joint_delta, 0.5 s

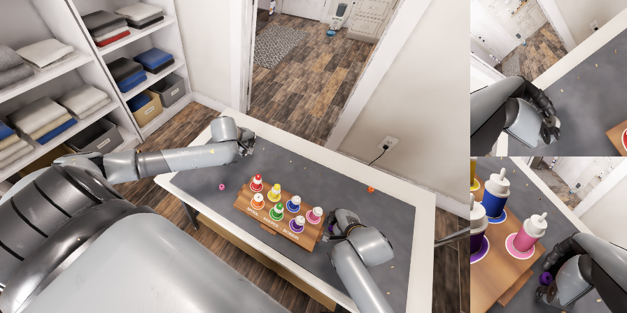R joints 3 33 -46 106 1 -53 42, 480 -114 30, -1 0 -100, 97 26 0, 28, tips 17 25 124, 26 69 125, 6 69 125, -13 40 67. L joints 7 56 -34 113 19 -57 53, 538 279 122, 1 0 -100, -100 -4 -1, 17, tips 17 -29 123, 25 -63 125, 6 -62 125, -13 -40 59. Torso joints 777. Camera 112 41 724, 50 34 -80, 55 -83 0

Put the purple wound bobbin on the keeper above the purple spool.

R500500500500499500500501t500499500i500500500m500500499r500500500 L440511452672434451492485t501490497i500506498m500504498r500499498
